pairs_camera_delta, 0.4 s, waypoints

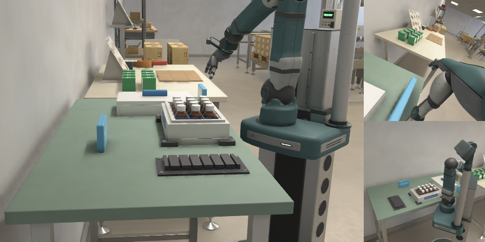R 114 -193 1805, -36 90 23, -3 -26 97, 96, tips 15 -32 110, 21 126 111, 4 126 112. Base. Camera 393, 2 -97 -26

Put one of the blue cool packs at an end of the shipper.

position x=+1 y=+0 z=+1 rotation rx=+0.0 ry=+0.0 rz=+0.1 thumb thumb_x=+0 thumb_y=+0 thumb_z=+0 index index_x=+0 index_y=+0 index_z=+0 middle middle_x=+0 middle_y=+0 middle_z=+1 | base forward=+9 left=+0 turn_left=+4.5
